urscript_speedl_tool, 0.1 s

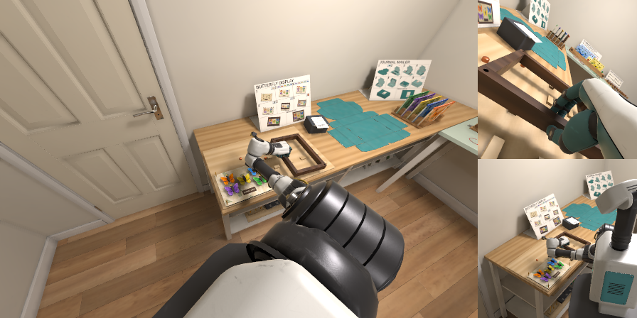R 239 664 608, 37 92 14, 86 -40 31, 14, tips 15 34 123, 23 64 125, 7 63 126, -11 43 56, -22 42 51. Base. Head -46 49. Camera 739, 0 75 66, 100 0 0

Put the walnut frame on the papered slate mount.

speedl(in_tool([-0.004, -0.002, -0.022, -0.04, 0.02, -0.10]), a=5)
rq_move(255)
set_thumb([0.000, 0.000, 0.000])
set_index([0.000, 0.000, 0.000])
set_middle([0.000, 0.000, 0.000])
set_ring([0.000, 0.000, 0.000])
set_little([0.000, 0.000, 0.000])
set_base([0.000, 0.000, 0.00])
set_head([0.00, 0.00])
